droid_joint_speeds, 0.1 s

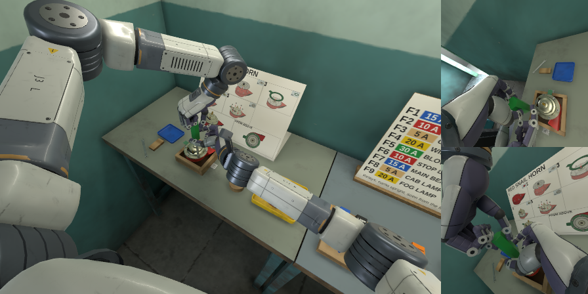R joints 51 -1 -81 77 -7 -26 139, 533 301 164, -2 95 -31, 100 2 0, 22, tips 15 21 124, 16 72 126, 7 44 67, -10 41 59, -21 39 53. L joints 106 36 -121 86 98 -106 168, 533 306 207, 0 0 -100, 55 -83 0, 13, tips 15 -26 124, 15 -65 126, 6 -43 74, -10 -40 66, -22 -40 59. Torso joints 776. Base. Head 24 48. Camera 122 32 646, 61 27 -74, 41 -91 0

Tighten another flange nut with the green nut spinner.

[0.00, 0.00, 0.00, -0.01, 0.00, 0.01, 0.00, 0.76, 0.000, 0.000, 0.000, 0.000, 0.000, 0.000, -0.005, -0.001, 0.025, 0.000, 0.000, 0.000, 0.000, 0.000, 0.000, 0.00, 0.00, 0.00, -0.01, 0.00, 0.00, -0.01, 1.00, 0.000, 0.000, 0.000, 0.004, 0.015, -0.007, 0.000, 0.000, 0.000, 0.000, 0.000, 0.000, 0.000, 0.000, 0.000, 0.000, 0.000, 0.000, 0.00, 0.00, 0.00]
